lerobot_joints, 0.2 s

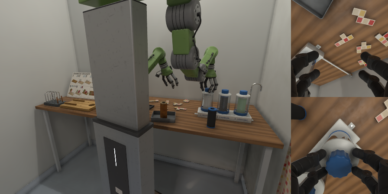R joints 1 12 37 65 118 149 60, 563 -213 199, 1 -1 -100, 54 84 -1, 43, tips 18 -30 146, 18 30 147, -18 30 147, -18 -30 147. L joints -20 -9 28 110 54 -132 -51, 475 34 231, 35 -22 -91, 52 85 0, 72, tips 19 44 146, 18 -44 147, -18 -44 147, -18 44 146. Torso joints 844. Base. Camera -565 -456 482, 78 55 -29, 57 -82 -3
{"right_j1.pos": 1.5, "right_j2.pos": 11.8, "right_j3.pos": 37.2, "right_j4.pos": 64.7, "right_j5.pos": 118.2, "right_j6.pos": 149.1, "right_j7.pos": 59.6, "right_grip.pos": 34, "right_thumb_x.pos": 18.0, "right_thumb_y.pos": -29.5, "right_thumb_z.pos": 146.2, "right_index_x.pos": 18.4, "right_index_y.pos": 29.5, "right_index_z.pos": 146.6, "right_middle_x.pos": -18.4, "right_middle_y.pos": 29.7, "right_middle_z.pos": 146.5, "right_ring_x.pos": -18.4, "right_ring_y.pos": -29.8, "right_ring_z.pos": 146.6, "left_j1.pos": -19.6, "left_j2.pos": -9.2, "left_j3.pos": 28.4, "left_j4.pos": 109.8, "left_j5.pos": 53.7, "left_j6.pos": -132.4, "left_j7.pos": -50.8, "left_grip.pos": 57, "left_thumb_x.pos": 18.9, "left_thumb_y.pos": 43.7, "left_thumb_z.pos": 146.4, "left_index_x.pos": 18.4, "left_index_y.pos": -43.8, "left_index_z.pos": 146.9, "left_middle_x.pos": -18.4, "left_middle_y.pos": -43.8, "left_middle_z.pos": 146.6, "left_ring_x.pos": -18.4, "left_ring_y.pos": 44.1, "left_ring_z.pos": 146.4, "t1.pos": 844.0, "forward.pos": 0.0, "left.pos": 0.0, "turn_left.pos": 0.0}

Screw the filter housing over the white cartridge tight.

{"right_j1.pos": 1.5, "right_j2.pos": 9.6, "right_j3.pos": 42.1, "right_j4.pos": 60.8, "right_j5.pos": 121.1, "right_j6.pos": 146.0, "right_j7.pos": 33.2, "right_grip.pos": 34, "right_thumb_x.pos": 17.9, "right_thumb_y.pos": -29.6, "right_thumb_z.pos": 146.1, "right_index_x.pos": 18.4, "right_index_y.pos": 29.1, "right_index_z.pos": 146.4, "right_middle_x.pos": -18.4, "right_middle_y.pos": 29.5, "right_middle_z.pos": 146.6, "right_ring_x.pos": -18.4, "right_ring_y.pos": -29.4, "right_ring_z.pos": 146.0, "left_j1.pos": -19.6, "left_j2.pos": -9.2, "left_j3.pos": 28.4, "left_j4.pos": 109.8, "left_j5.pos": 53.7, "left_j6.pos": -132.4, "left_j7.pos": -50.8, "left_grip.pos": 57, "left_thumb_x.pos": 18.9, "left_thumb_y.pos": 43.2, "left_thumb_z.pos": 146.4, "left_index_x.pos": 18.4, "left_index_y.pos": -44.1, "left_index_z.pos": 146.9, "left_middle_x.pos": -18.4, "left_middle_y.pos": -44.5, "left_middle_z.pos": 146.7, "left_ring_x.pos": -18.4, "left_ring_y.pos": 44.6, "left_ring_z.pos": 146.5, "t1.pos": 844.0, "forward.pos": -0.1, "left.pos": 0.0, "turn_left.pos": 0.0}
